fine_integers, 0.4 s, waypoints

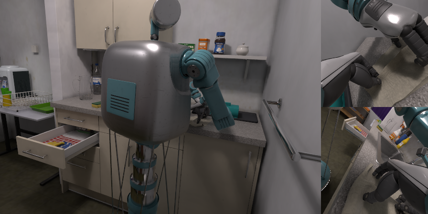R 413 -31 316, 0 1 -100, 2 100 1, 60, tips 15 9 125, 22 84 125, 4 84 125. L 531 -34 317, 0 -3 -100, 2 100 -3, 2, tips 13 -33 125, 18 -49 125, 5 -51 124. Base. Camera -669 -625 706, 76 61 -25, 64 -77 5
41299,-3081,31611,356,31389,85,6027,1531,920,12455,2157,8449,12495,378,8444,12548,53101,-3403,31682,363,31366,-489,175,1346,-3325,12503,1756,-4925,12491,466,-5075,12392,0,0,0

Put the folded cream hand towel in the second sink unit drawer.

38601,-3383,31433,-58,31421,29,6016,1535,975,12427,2156,8456,12492,384,8448,12538,53094,-3401,31681,364,31366,-489,0,1738,-5892,11582,1948,-3535,11903,479,-4682,12205,-17,4,1
